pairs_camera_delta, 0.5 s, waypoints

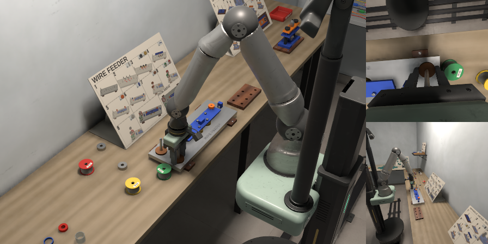R -17 125 1688, 0 78 63, -57 52 -64, 42. Base. Camera 1201, 0 -78 -63

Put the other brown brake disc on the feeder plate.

position x=+0 y=+0 z=+0 grip=+12
